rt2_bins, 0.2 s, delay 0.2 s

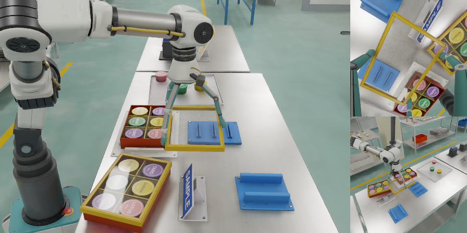R 490 -412 106, 1 -1 -100, -94 34 -1, 175, tips 0 -108 192, 84 52 196, -85 52 195. Base. Camera 227 -1166 598, 26 83 -50, 95 -30 -1

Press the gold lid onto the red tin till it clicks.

0 108 162 128 128 128 128 0 128 120 126 134 135 126 122 134 126 128 128 128
